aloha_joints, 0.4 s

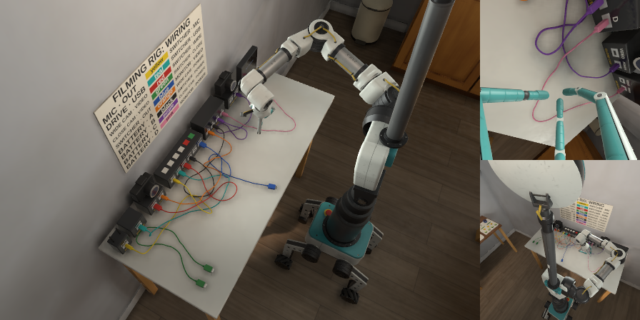R joints 112 23 -104 98 -92 100 -37, 538 -102 82, 13 -39 -91, 30 -86 41, 24, tips 0 -29 167, 12 6 199, -12 6 199. Torso joints 247. Base. Camera 146 858 1367, 25 -47 -85, -88 -47 0
[1.960, 0.409, -1.818, 1.704, -1.614, 1.746, -0.654, 0.14, 0.000, -0.029, 0.167, 0.012, 0.006, 0.199, -0.012, 0.006, 0.199, 0.247, 0.000, 0.000, 0.000]

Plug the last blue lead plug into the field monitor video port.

[1.952, 0.123, -1.873, 1.451, -1.285, 1.750, 0.012, 0.14, 0.000, -0.029, 0.167, 0.012, 0.005, 0.199, -0.012, 0.006, 0.200, 0.247, 0.000, 0.000, 0.000]
